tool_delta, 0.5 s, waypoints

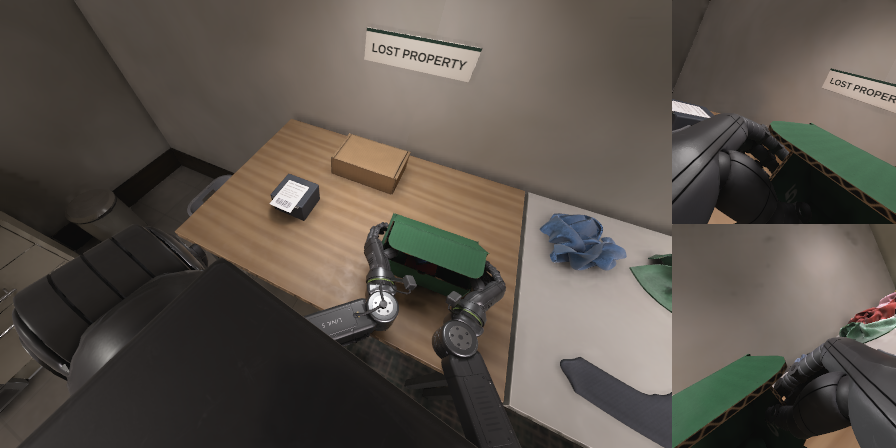R 340 547 260, 10 26 96, 96 -26 -3, 0, tips 14 34 104, 19 48 106, 4 44 105, -10 39 102, -23 44 92. L 145 549 344, 64 26 73, 67 27 -69, 37, tips 12 -17 105, 18 -69 104, 3 -63 105, -11 -62 102, -23 -64 92. Base. Head 35 55. Camera 680, 0 82 57, 100 0 0

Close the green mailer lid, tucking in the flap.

R499498502501500500500t498511496i498487495m500497499r500500500l500500500 L496498453500500500498t500501500i500506501m500500499r500499500l500499500 B500500500 E496500
